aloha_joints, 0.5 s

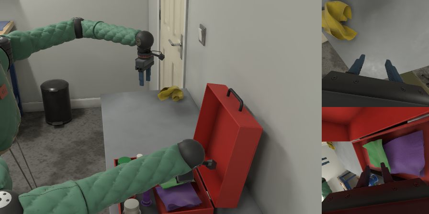R joints 72 69 -75 97 -59 72 -160, 759 -404 96, 0 66 -75, 0 -75 -66, 30. L joints 89 56 -86 110 90 -93 19, 738 286 142, 0 0 -100, -57 -82 0, 59. Torso joints 603. Base. Camera 531 -1376 831, 15 88 -45, 99 -17 1
[1.546, 0.973, -1.493, 1.915, 1.571, -1.624, 0.331, 0.53, 1.253, 1.205, -1.301, 1.693, -1.024, 1.250, -2.790, 0.28, 0.603, 0.000, 0.000, 0.000]

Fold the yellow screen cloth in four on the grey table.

[1.547, 0.972, -1.493, 1.915, 1.571, -1.625, 0.332, 0.53, 1.406, 1.153, -1.348, 1.816, -1.308, 1.408, -2.505, 0.34, 0.602, 0.000, 0.000, 0.000]
